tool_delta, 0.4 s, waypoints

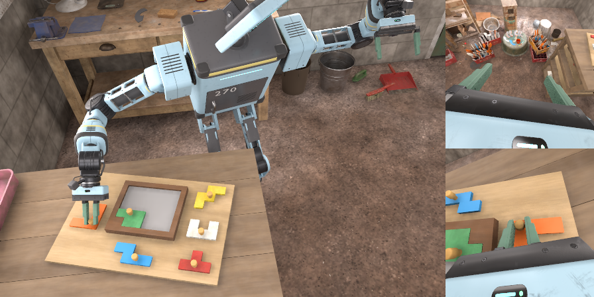R -523 1038 639, -2 67 -74, -100 1 4, 22. L 559 708 1058, 1 62 -78, -99 13 9, 110. Base. Camera 1078, -5 74 68, 100 6 0

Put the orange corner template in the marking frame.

R507499493500500500479 L500500500 B500500500
